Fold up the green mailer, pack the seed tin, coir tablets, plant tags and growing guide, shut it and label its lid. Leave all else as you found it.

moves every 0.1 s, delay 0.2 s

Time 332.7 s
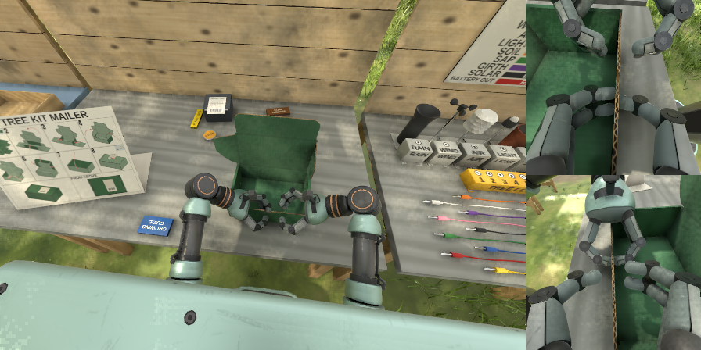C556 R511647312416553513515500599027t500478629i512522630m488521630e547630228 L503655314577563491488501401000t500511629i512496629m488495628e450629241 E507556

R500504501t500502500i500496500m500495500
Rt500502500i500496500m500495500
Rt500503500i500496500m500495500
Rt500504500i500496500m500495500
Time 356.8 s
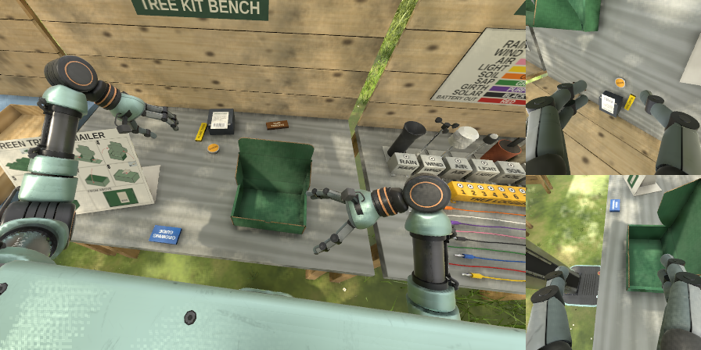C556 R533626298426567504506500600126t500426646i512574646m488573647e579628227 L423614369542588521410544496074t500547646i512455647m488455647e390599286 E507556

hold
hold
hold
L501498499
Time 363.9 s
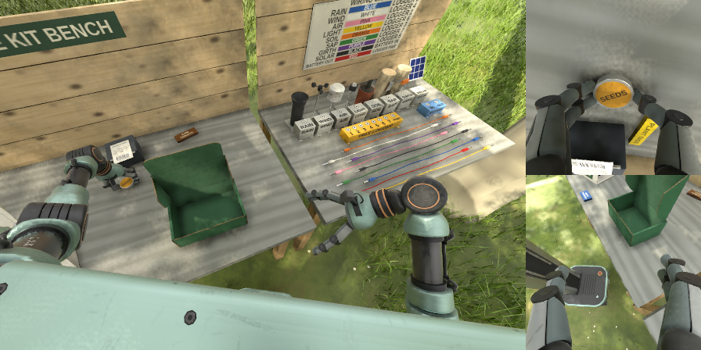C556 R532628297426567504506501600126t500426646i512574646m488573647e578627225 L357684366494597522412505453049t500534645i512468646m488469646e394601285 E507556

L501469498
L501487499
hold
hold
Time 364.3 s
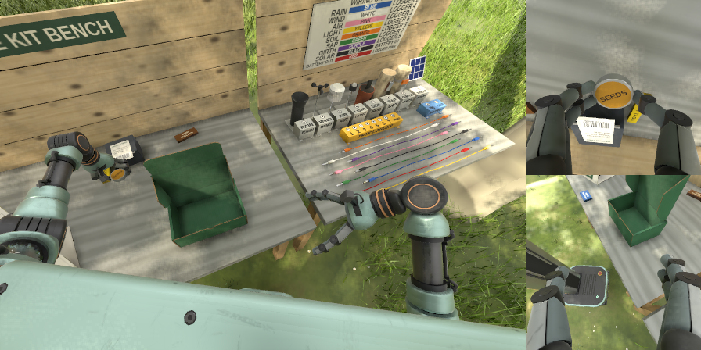C556 R532627297426567504506500600126t500426646i512574646m488573647e578627226 L356669366493597523412505453049t500534645i512468646m488469646e387600279 E507556

hold
L501499499500500500500
L502498490499499503500
L506496476498499508500
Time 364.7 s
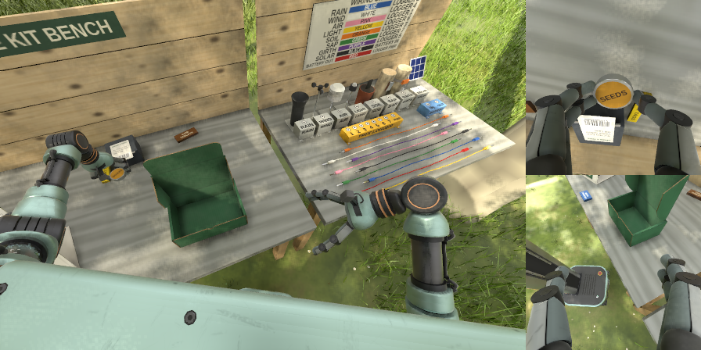C556 R532628297426567504506501600126t500426646i512574646m488573647e578627225 L357668366494597523412505453049t500534645i512468646m488469646e387599278 E507556

L510495464498499512500
L520495458499500513500
L531495455499501511500
L541495454499502508500
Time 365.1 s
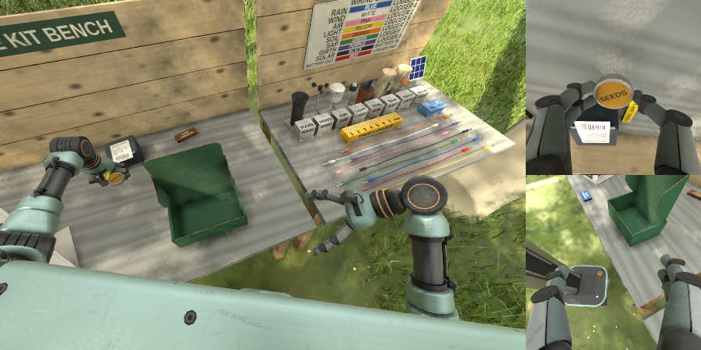C556 R532628297426567504506501600126t500426646i512574646m488573647e578627225 L358668358484597521413496452049t500534645i512468646m488468646e382601268 E507556

L547495452499503506500
L549496452500504503500
L550495451500504501500
L549493452499504499500
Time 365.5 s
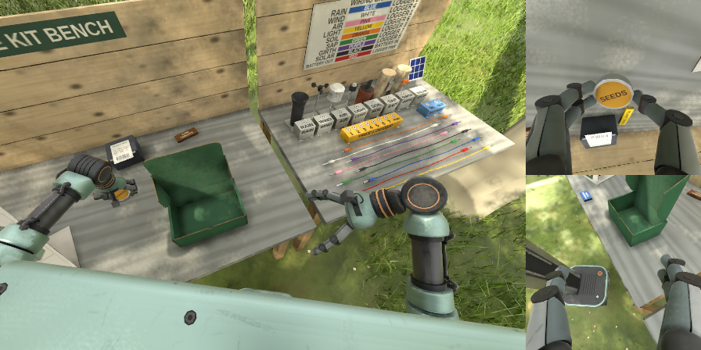C556 R533628298426567504506501600126t500426646i512574646m488573647e578627226 L372666340472594521413484454049t500534645i512468646m488468646e375597251 E507556

L548492453499504497500
L549490453497504496500
L548487454495504496500
L549484459493505495500
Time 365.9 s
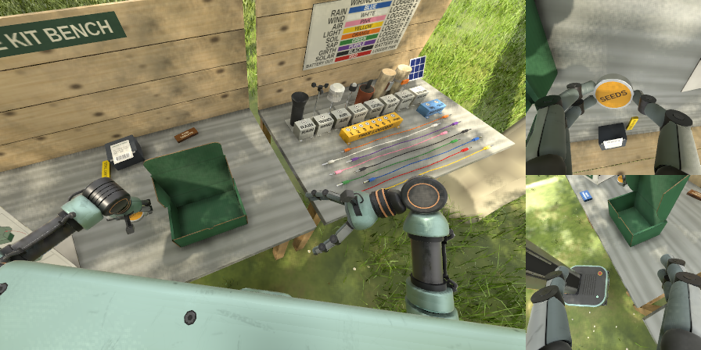C556 R532628298426567504506501600126t500426646i512574646m488573647e578627226 L392664319473594523410484459049t500534645i512468646m488468646e369589240 E507556

L548482468492507495500
L545485485495508495500
L541490503498509494500
L539494513500508494500
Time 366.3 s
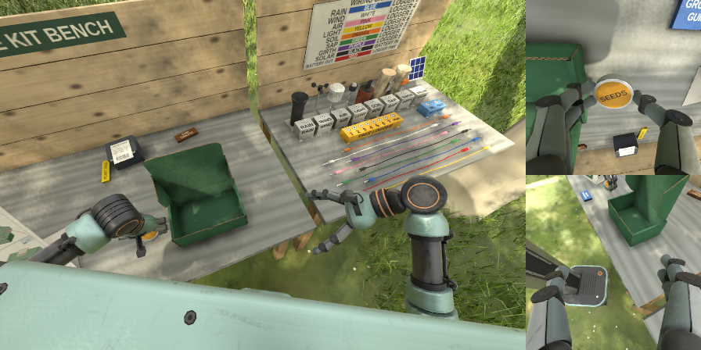C556 R533628298426567504506501600126t500426646i512574646m488573647e578627226 L412658302480597516407486467049t500534645i512468646m488468646e373594232 E507556

L540497518503504493500
L542499520505499492500
L538501523505496493500
L527504528504494494500
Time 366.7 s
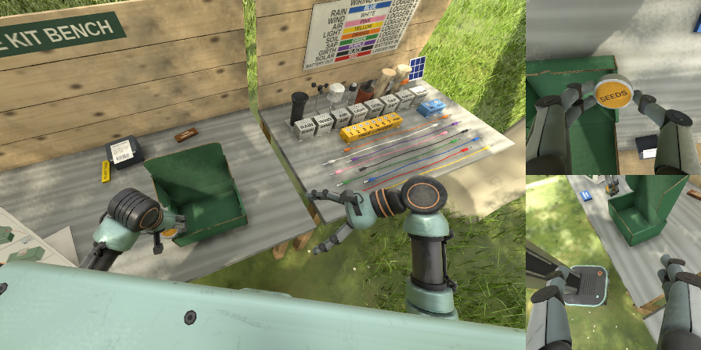C556 R533628298426567504506501600126t500426646i512574646m488573647e578627226 L428656306490598518403495477049t500534645i512468646m488468646e399617226 E507556

L514509533503494496500
L499517533502496498500
L492526527
L493536515
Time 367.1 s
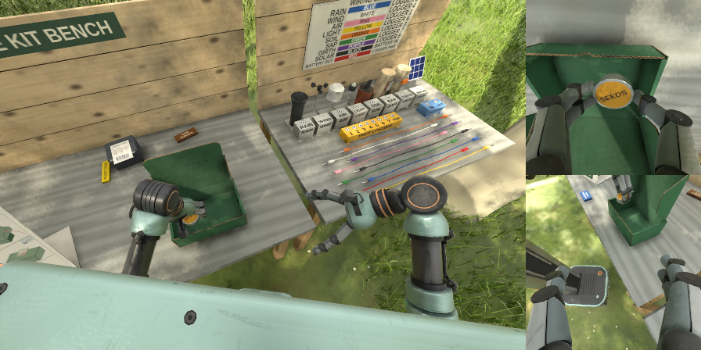C556 R532628298426567504506500600126t500426646i512574646m488573647e577627226 L440658317497597523405504470049t500534645i512468646m488468646e423628232 E507556

L497542505
L500542499
L500536499
L500528500
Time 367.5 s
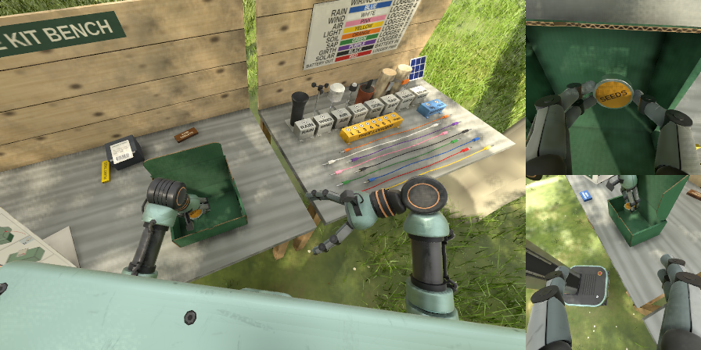C556 R532628297426567504506501600126t500426646i512574646m488573647e578627226 L439672325498597523405505469049t500534645i512468646m488468646e424628235 E507556

L499519499
L499509499
hold
hold
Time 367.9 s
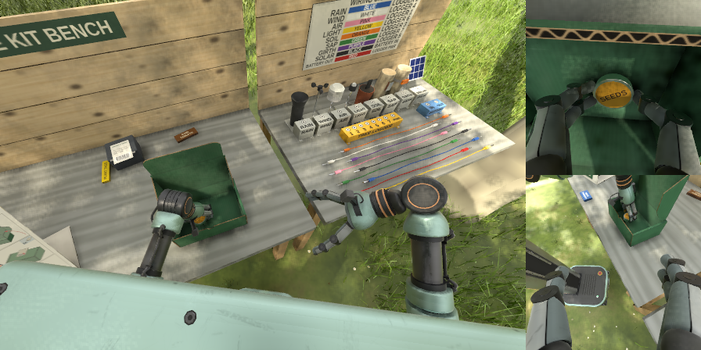C556 R532628298426567504506501600126t500426646i512574646m488573647e578627226 L438684325498597523405505469049t500534645i512468646m488468646e426628234 E507556

hold
L500499499500500500500
hold
hold
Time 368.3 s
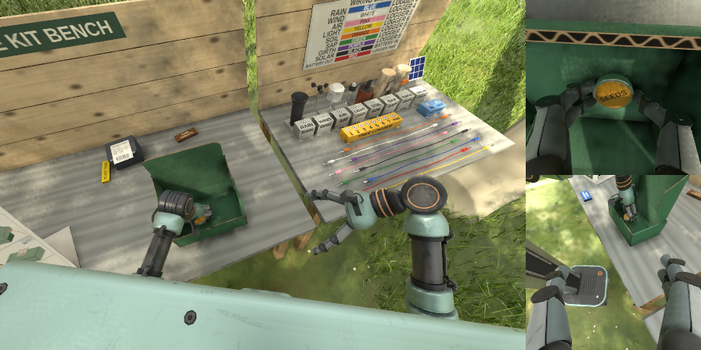C556 R532628298426567504506501600126t500426646i512574646m488573647e578627226 L438685326497597523405505469049t500534645i512468646m488468646e426628234 E507556

hold
Lt500488498i500509499m500509499
Lt500496500i500503500m500503500
Lt500501500i500499500m500499500
L499500500t500502500i500498500m500498500
Lt500503500i500497500m500497500
Lt500504500i500495500m500495500
Lt500505500m500495500
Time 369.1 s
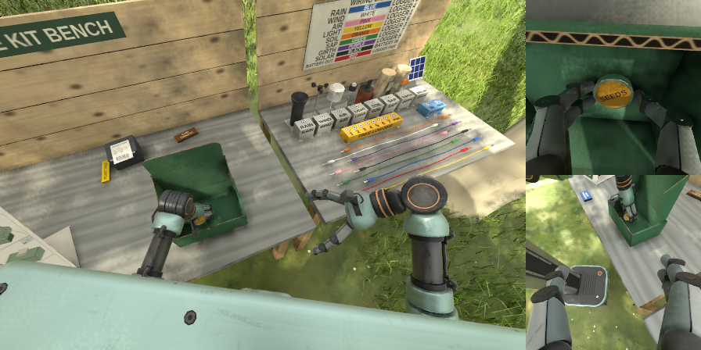C556 R532628298426567504506501600126t500426646i512574646m488573647e578627226 L438684325497597523405505469053t500536645i512466647m488466647e426628233 E507556

Lt500505500
Lt500505500
hold
hold
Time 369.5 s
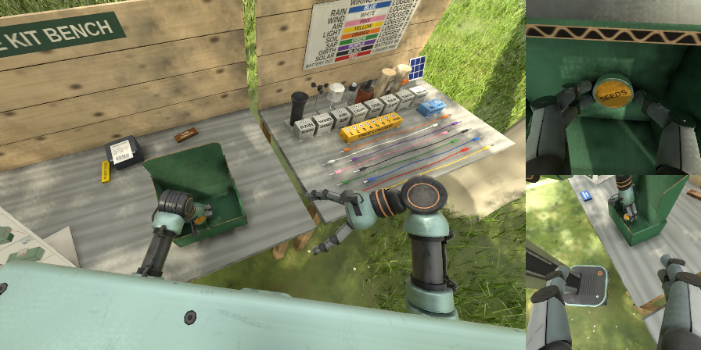C556 R532628298426567504506501600126t500426646i512574646m488573647e578627226 L438685326497597523405505469061t500539645i512462647m488462647e426628234 E507556

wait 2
Lt500501501
L500497499
L500488498
L500475498t500499500
L501457498t500498500
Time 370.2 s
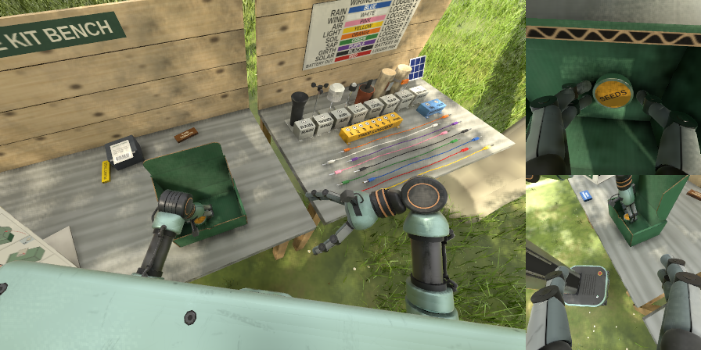C556 R532628298426567504506501600126t500426646i512574646m488573647e578627226 L438684325497597523405505469064t500543646i512461647m488461647e426628234 E507556

L502445495t500497500
L505447486
L506457476499501500500
L499475467497505502500
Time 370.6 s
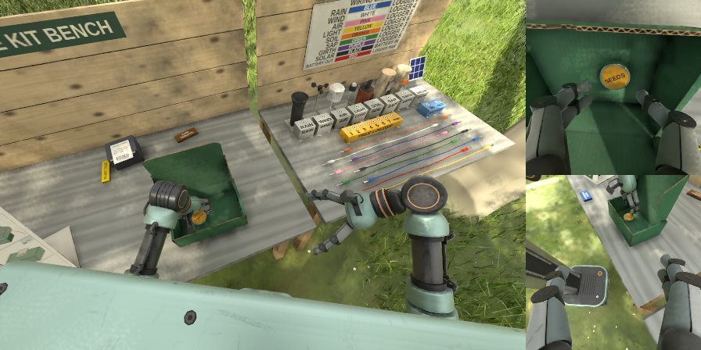C556 R532628298426567504506501600126t500426646i512574646m488573647e578627226 L439669324497597524405505469063t500541646i512461647m488461647e423628235 E507556

L487488464496510506500
L469496472493515509500
L455498482490518511500
L450498490489518511500
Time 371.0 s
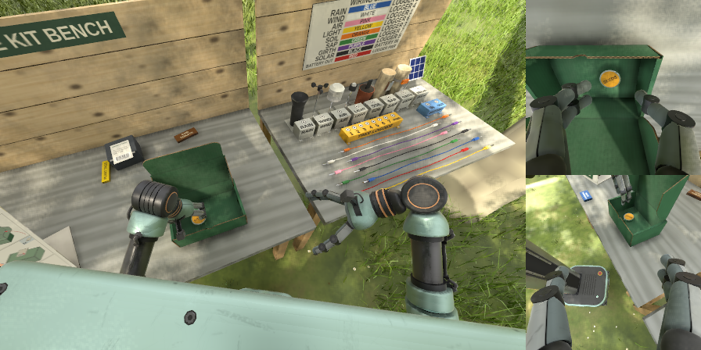C556 R532628298426567504506501600126t500426646i512574646m488573647e578627226 L437657313495598521403501475062t500540646i512461647m488461647e419626228 E507556

L452498492489517509500
L456498494490515506500
L460498497491512503500
L463499501491510500500
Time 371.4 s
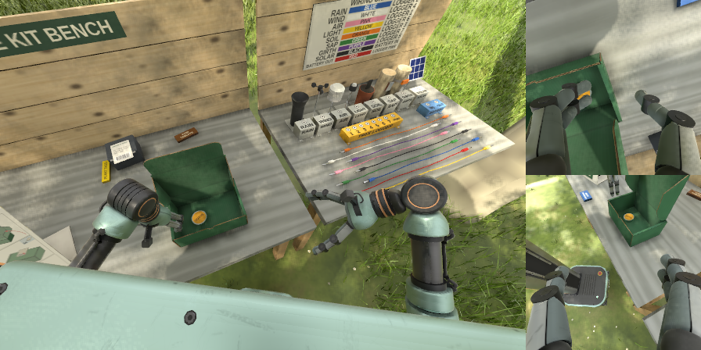C556 R533628298426567504506501600126t500426646i512574646m488573647e578627226 L419656307484598510401484501062t500540646i512461647m488461647e389611234 E507556

L463498509493506498500
L462495518496502497500
L461495528499500497500
L461498535502499499500
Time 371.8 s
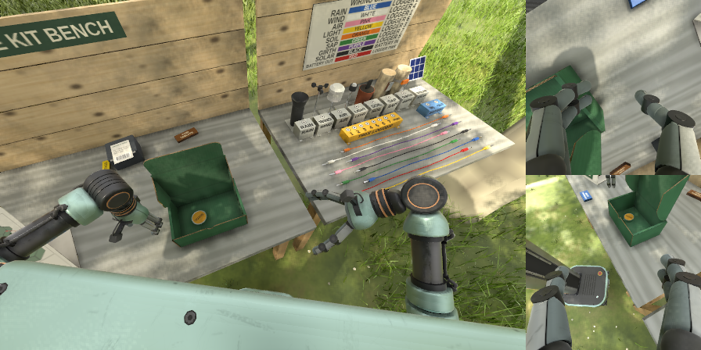C556 R533628298426567504506501600126t500426646i512574646m488573647e578627226 L403656308483599501403483518062t500540646i512461647m488461647e366583246 E507556

L459505539503500500500
L459513539503501500500
L469525535500503498500
L485534530496506495500
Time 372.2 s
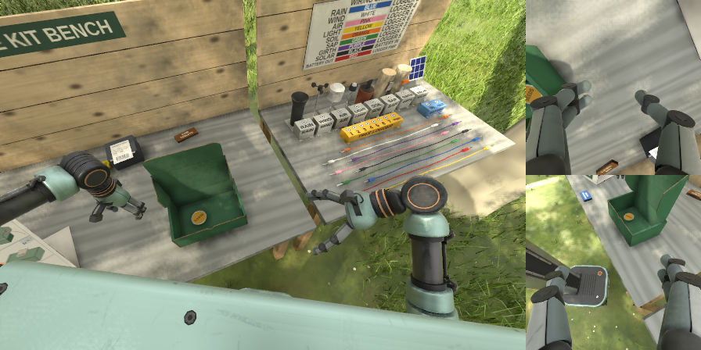C556 R532628298426567504506501600126t500426646i512574646m488573647e578627226 L386656322486599501403486517062t500540646i512461647m488461647e363576252 E507556

L499532522495507495500
L504517512497504498500
hold
hold
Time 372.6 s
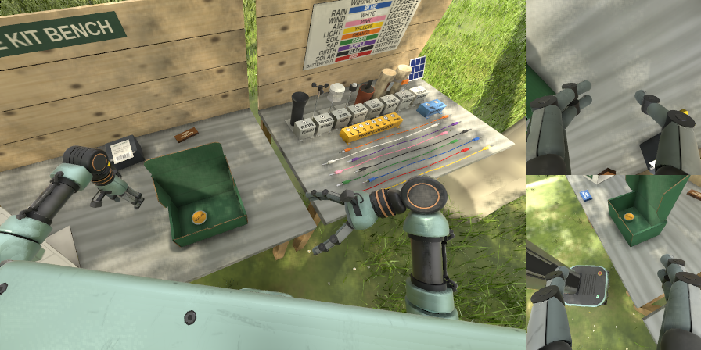C556 R533628298426568504506501600126t500426646i512574646m488573647e578627226 L379668335493600498403493524062t500540646i512461647m488461647e379600258 E507556

L501499497
hold
hold
L501500500
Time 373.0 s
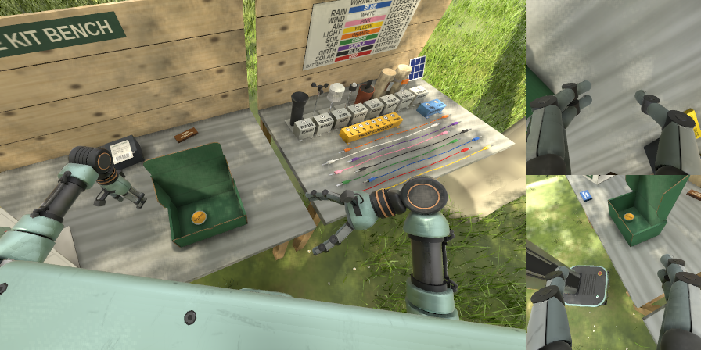C556 R532628297426567504506500600126t500426646i512574646m488573647e578627226 L379669336492600497403493525062t500540646i512461647m488461647e380602259 E507556

hold
hold
hold
B501501497
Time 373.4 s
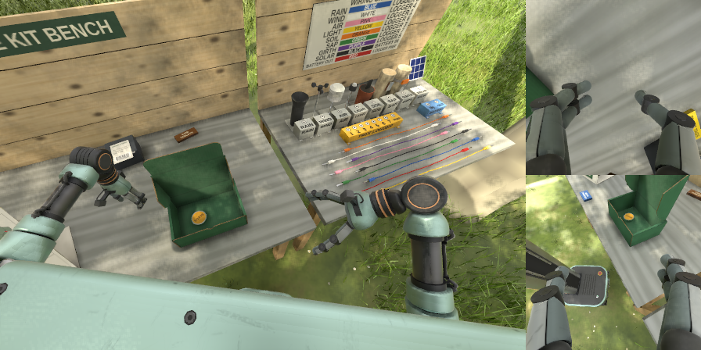C556 R532628297426567504506501600126t500426646i512574646m488573647e578627226 L379670336492600497403493525062t500540646i512461647m488461647e380603259 E507556

L500499499 B504506488
B510514474
B516521459
B521528445
B524532436
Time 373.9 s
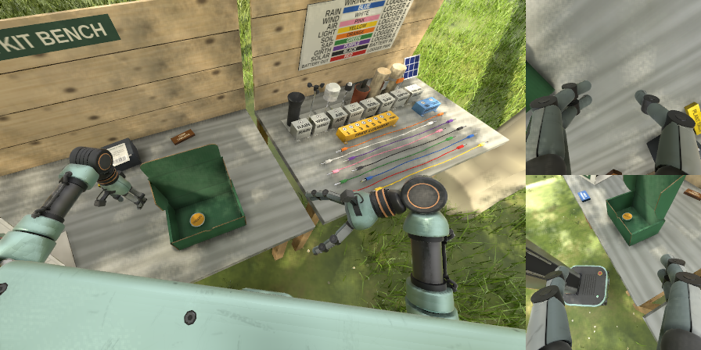C556 R532628298426567504506500600126t500426646i512574646m488573647e577627227 L378669337492600497403493525062t500540646i512461647m488461647e379603260 E507556

B528536428
B530538422
B530538422
B528535426
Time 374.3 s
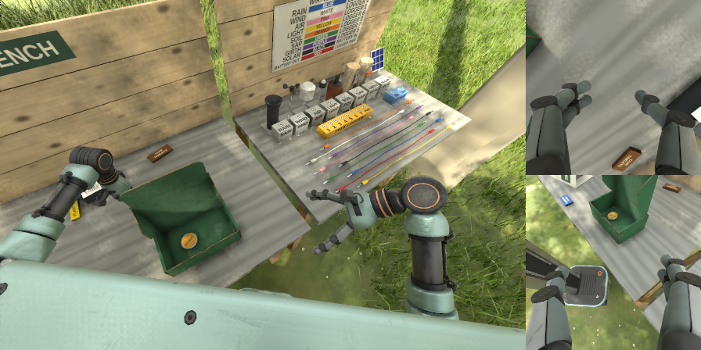C556 R533628298426567504506500600126t500426646i512574646m488573647e578627226 L379670337492600497403493525062t500540646i512461647m488461647e381603259 E507556

B526533432
B523529440
B518524451
B513517465
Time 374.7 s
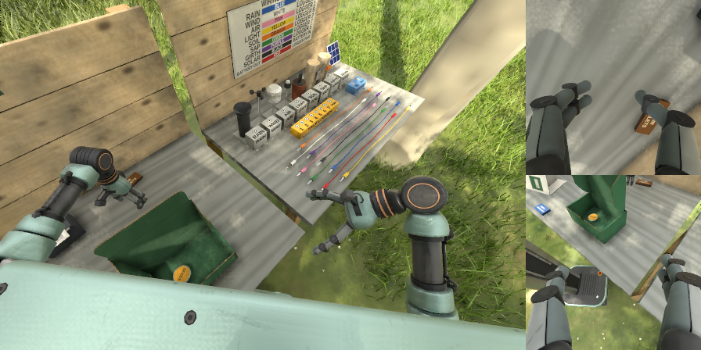C556 R533628297426567504506501600126t500426646i512574646m488573647e579627225 L379670336492600497403493525062t500540646i512461647m488461647e381603258 E507556

B507509481
hold
hold
hold
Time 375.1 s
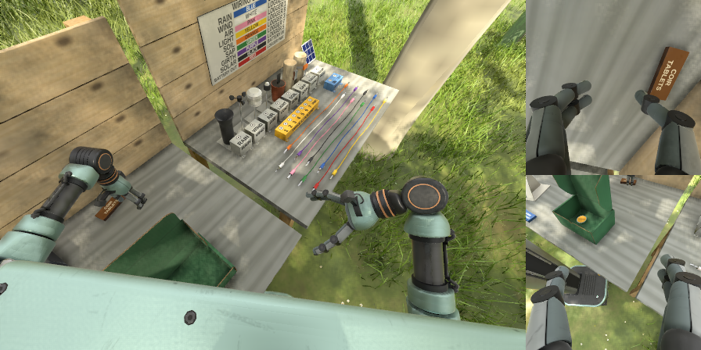C557 R533628297426568504506501600126t500426646i512574646m488573647e580627224 L379670336492600497403493525062t500540646i512461647m488461647e381603258 E507556

hold
hold
hold
hold
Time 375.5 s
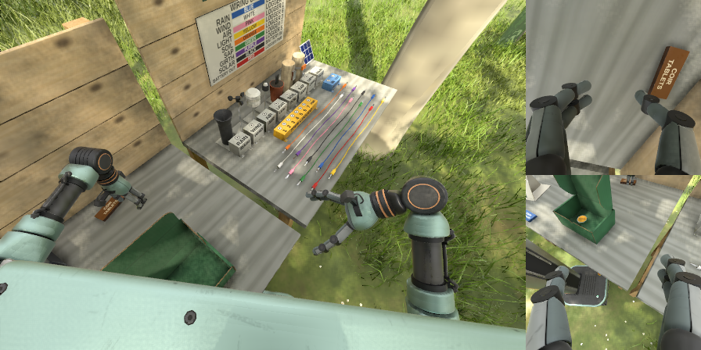C556 R532628298426567504506500600126t500426646i512574646m488573647e578627226 L379669336492600497403493525062t500540646i512461647m488461647e380603259 E507556

hold
hold
L481500502499504498500
L461501505499507496500
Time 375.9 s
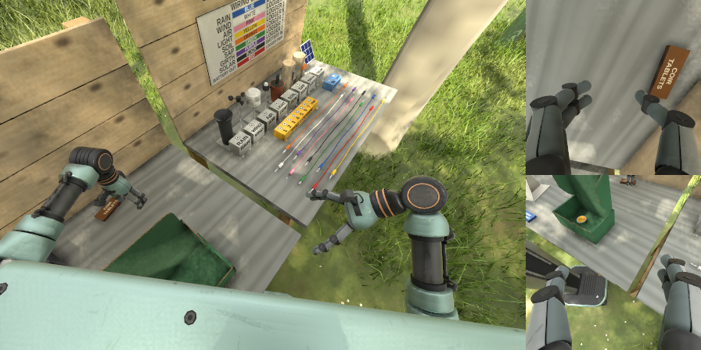C556 R532628297426567504506501600126t500426646i512574646m488573647e578627226 L379670336492600497403493525062t500540646i512461647m488461647e380603259 E507556

L451500506500508495500
L450498504501508496500
L451495501502508496500
L454493499503507497500
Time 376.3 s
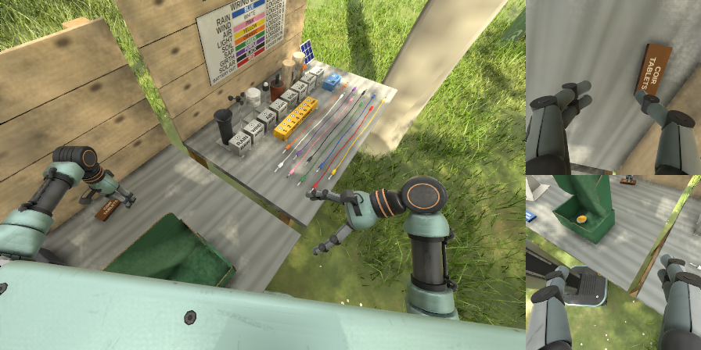C556 R532628298426567504506501600126t500426646i512574646m488573647e578627226 L366670338497600496405498532062t500540646i512461647m488461647e378599262 E507556

L471494498503504498500
hold
L500498499
hold
